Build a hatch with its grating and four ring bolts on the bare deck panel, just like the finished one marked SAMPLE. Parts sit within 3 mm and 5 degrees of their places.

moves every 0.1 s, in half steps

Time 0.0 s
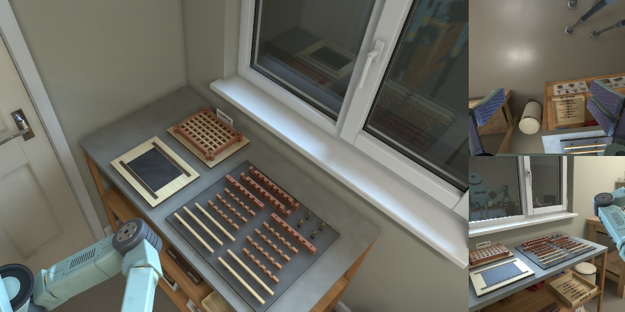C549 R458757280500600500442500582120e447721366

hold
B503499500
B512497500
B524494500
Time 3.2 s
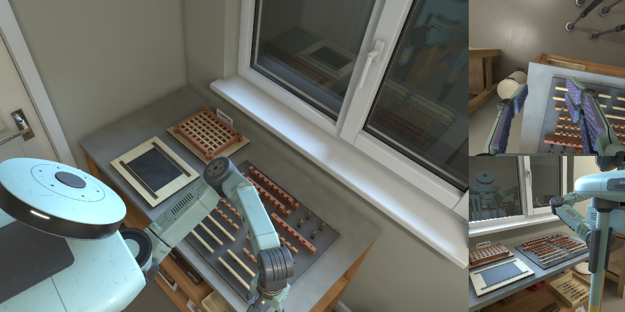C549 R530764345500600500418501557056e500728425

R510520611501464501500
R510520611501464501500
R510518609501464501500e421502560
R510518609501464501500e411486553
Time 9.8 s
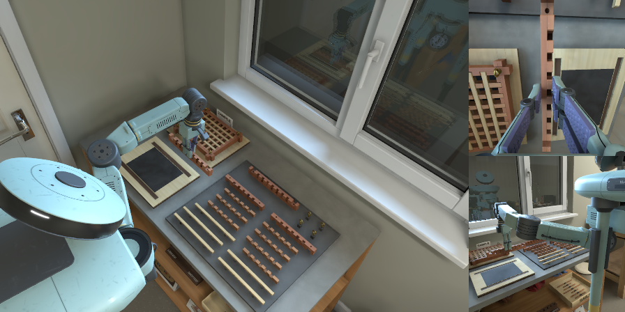C549 R465787506490599493428488432015e406737450

R404514547497500506500
R412530544499500504500
R426542537500500506500
R451546525
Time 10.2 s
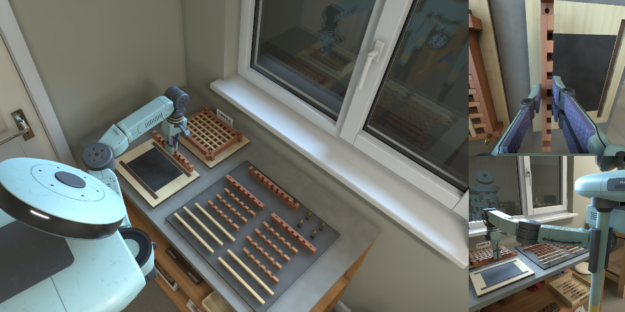C549 R449793514487599491428484432015e401741449

R481540512
R494528503
R500514500
R500504500
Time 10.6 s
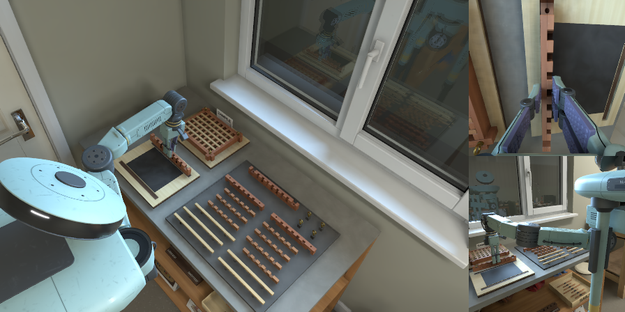C549 R446799516486599492428484432015e400743449

hold
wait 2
R501500499
R501504499
R501506499
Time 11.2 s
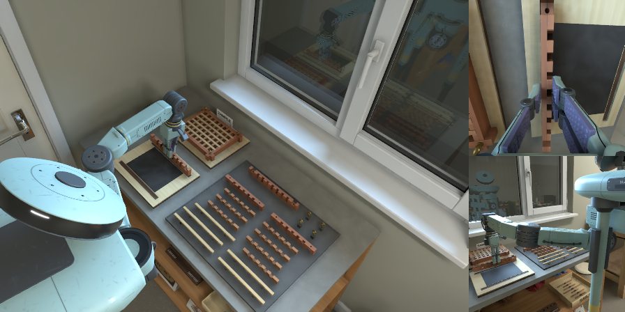C549 R446800516486599492428484432015e400744449

R500508500
R500508500
hold
R501502501501500499500
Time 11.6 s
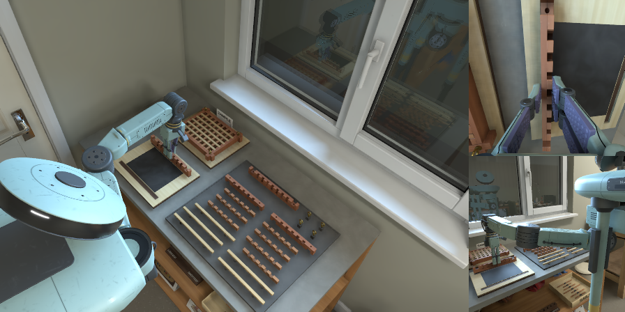C549 R446801516486599492428484432015e400744449

R501500501504500496500
R500502500507500493500
R497502497510500490500
R497504497511500488500
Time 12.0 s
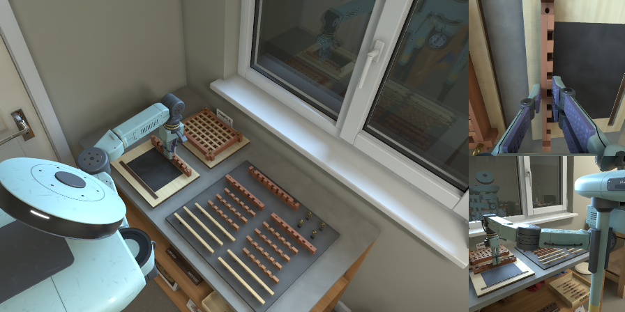C549 R446802516490599495428489432015e395745447

R496504496511500488500
R498504496508500491500
R501502496504500493500
R501504496
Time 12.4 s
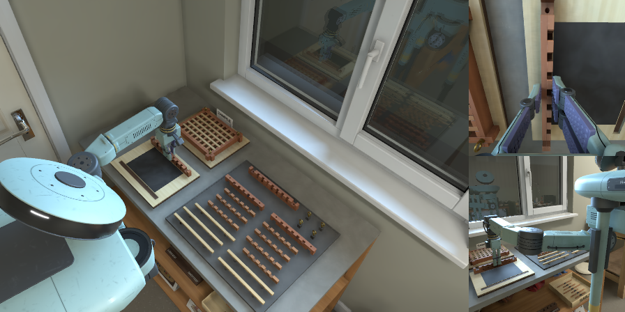C549 R446802515498600502427500431015e389746444

R500504500497500497500
R500506500
R500506500497500497500
R500504500
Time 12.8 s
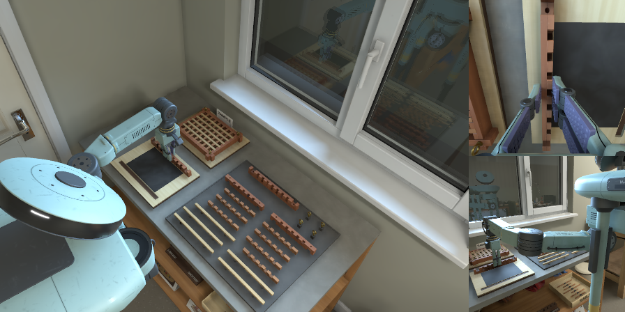C549 R445803515500600500427500431015e389747444

hold
R500502500
hold
hold
R500502500500500500511
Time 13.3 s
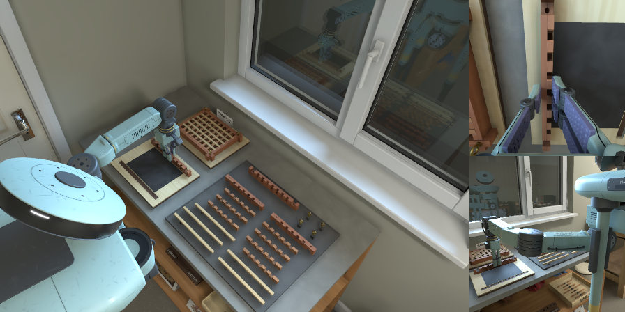C549 R445803515500600500427500431015e389748444

hold
hold
hold
R500490500
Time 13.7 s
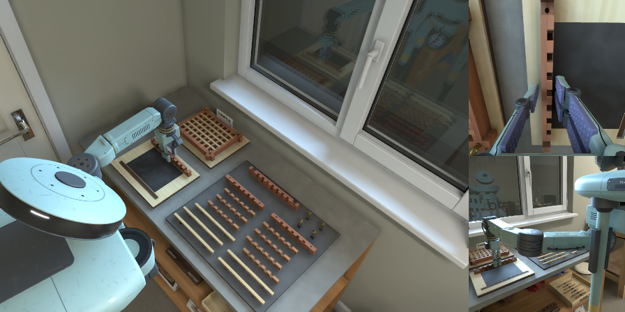C549 R445804515500600500427500431027e389748444

R500474500
R513458495
R538444486
R566448477500500500506
